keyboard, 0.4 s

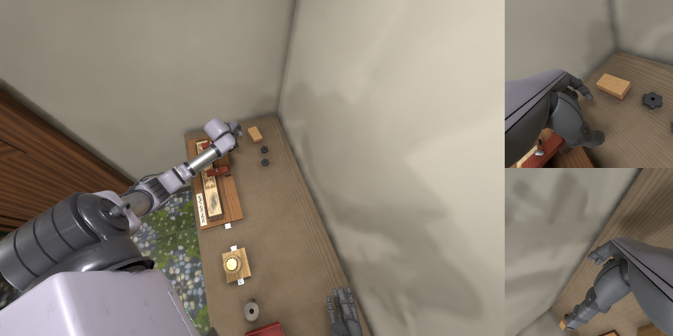R 260 650 -68, -5 8 100, 47 88 -5, 96, tips 15 -12 123, 26 105 124, 5 106 125, -16 106 122, -40 102 103. L -71 766 549, 21 98 -5, -8 -3 -100, 39, tips 15 -9 124, 24 -83 126, 5 -44 74, -11 -40 66, -27 -38 59. Base. Head 50 63. Camera 1651, 0 89 45, 100 0 0

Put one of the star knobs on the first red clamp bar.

L> d65 f5 s2 i2 e15 j5
